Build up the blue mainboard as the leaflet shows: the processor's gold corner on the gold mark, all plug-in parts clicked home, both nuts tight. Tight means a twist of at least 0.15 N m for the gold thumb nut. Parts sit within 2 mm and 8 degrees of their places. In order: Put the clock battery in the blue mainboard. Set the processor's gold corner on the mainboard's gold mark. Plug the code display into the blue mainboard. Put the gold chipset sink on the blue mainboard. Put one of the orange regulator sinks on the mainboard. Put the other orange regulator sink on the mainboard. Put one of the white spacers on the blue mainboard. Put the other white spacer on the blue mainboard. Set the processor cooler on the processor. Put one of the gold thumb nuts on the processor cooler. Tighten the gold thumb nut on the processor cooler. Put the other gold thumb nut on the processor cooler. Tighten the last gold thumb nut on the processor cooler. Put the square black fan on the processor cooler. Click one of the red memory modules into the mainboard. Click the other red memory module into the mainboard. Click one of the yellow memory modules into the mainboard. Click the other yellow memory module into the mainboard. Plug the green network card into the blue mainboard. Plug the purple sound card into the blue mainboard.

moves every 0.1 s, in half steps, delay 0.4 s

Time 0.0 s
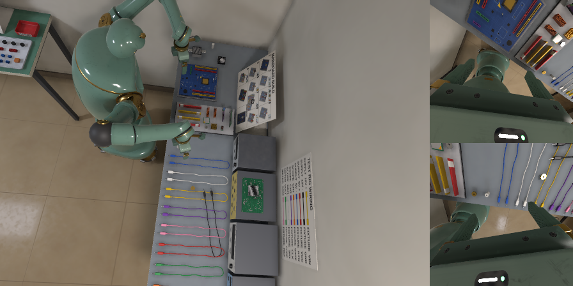C570 R501787343501600500531500405110e432713329 L494776452500600500531500405110e461724517

hold
R498492500 L498492500e492486497
R496478498e495482494 L496476498e479462490
R494462499500500498500e495468490 L494460499500500498500e473446487
R496452498e497458490 L496450498e475444487
R500452500e503456492 L498454500e481450488
R502462502e507460489 L502464502e485456489
R502478502500500502500e509472489 L504478502500500502500e493472493
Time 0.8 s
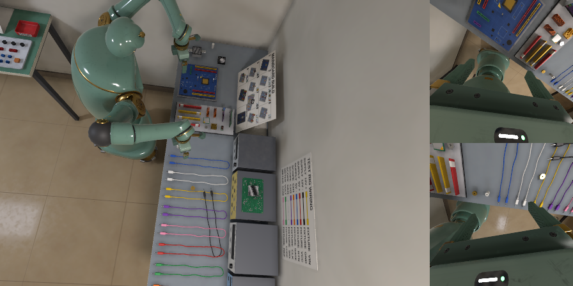C570 R501783342501600500531500405110e431712328 L493772452500600500532500405110e459720516

R502494500 L502494502e500490496
hold
hold
hold
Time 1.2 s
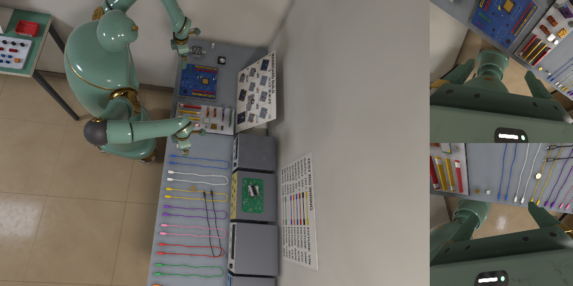C570 R501774342501600500531500405110e431702326 L493763452501600500531499405110e454709514

hold
R498498500 B500499498
B499497490
B498494478
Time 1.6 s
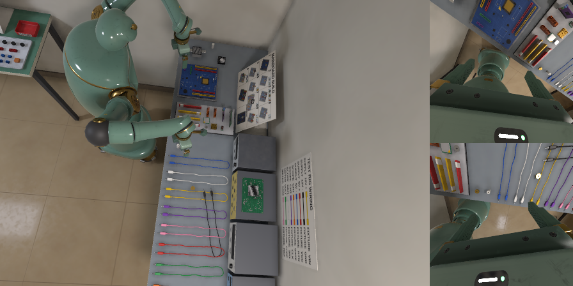C570 R501774343500600500531500405110e433701325 L494763452500600500531500405110e454707513

B498490466
B497487456
B496484446
B495482438
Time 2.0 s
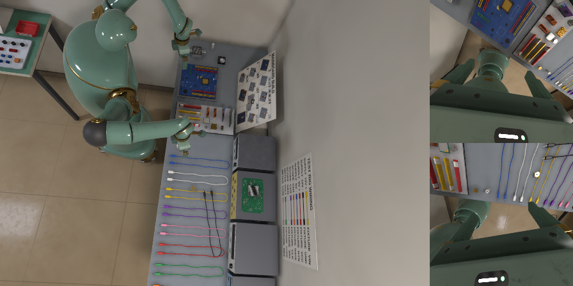C570 R499774340501600500529500404110e431701324 L494763450500600500529500404110e455707512

B494480430
B494479426
B494478423
B493477421
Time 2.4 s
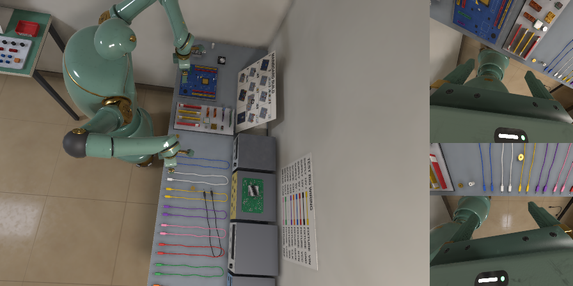C570 R486774319501600500515500401110e418701315 L497763429500600500515500401110e465707498

B493477423
B494479428
B494480431
B495482439
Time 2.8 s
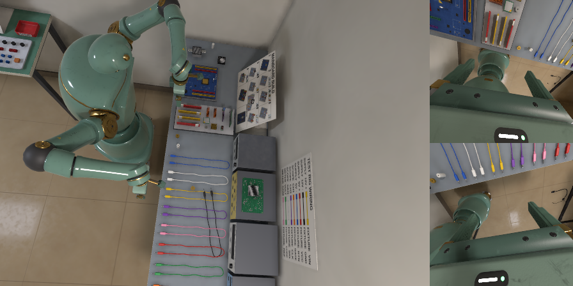C570 R459774291501600500493500400110e393701303 L494763396500600500493500400110e479707471

B496485449
B497488459
B498491470
B499495482
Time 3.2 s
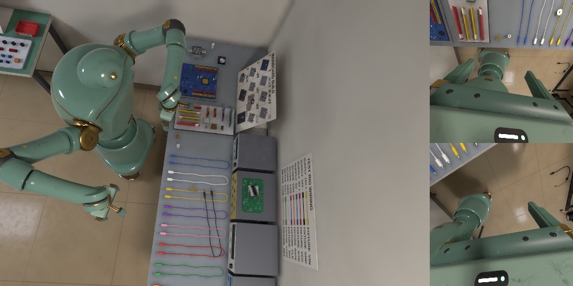C570 R428774271501600500472500404110e365701296 L484763366500600500472500404110e486707441

hold
hold
hold
hold
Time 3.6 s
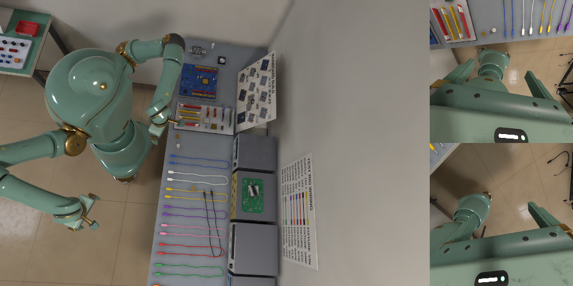C570 R411774263501600500461500408110e349701295 L477763351500600500461500408110e487707424

hold
hold
L509508507500504500497
L520520514500508500485
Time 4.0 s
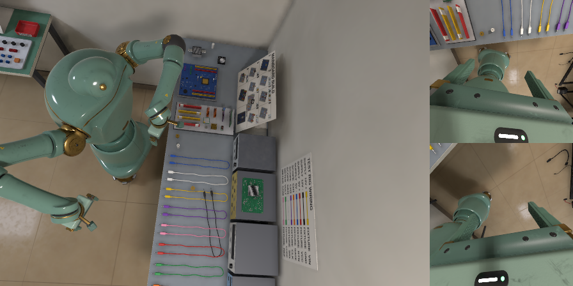C570 R410774263501600500461500408110e347701296 L477763351500600500461500408110e487707422

L537536526500516500500
L554550539500526500482
L565562546500532500500
L567566547500538500481
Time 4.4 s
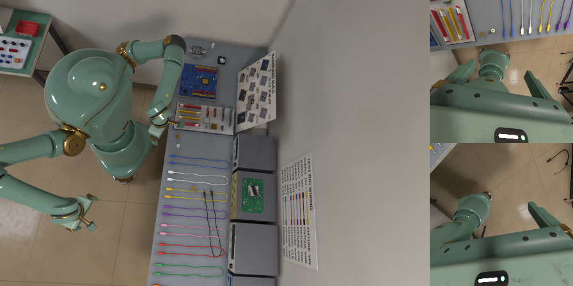C570 R410774263501600500461500408110e347701296 L478765351500600500459500409096e488708423

L567566547500542500500
L569566547500546500479
L569568549500548498500
L569566547500548498490
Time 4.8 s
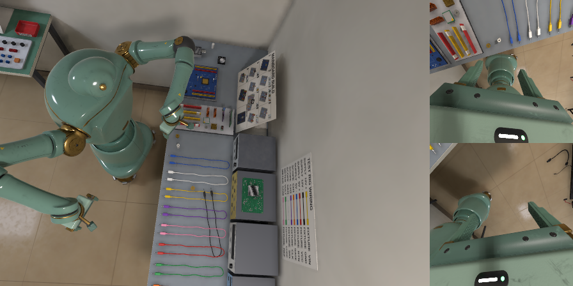C570 R410774263501600500461500408110e347701296 L490776359500600500442500419063e497717430

L569566547500548500500
L569566547500548500500
L569566547500546498500
L569566547500544498500
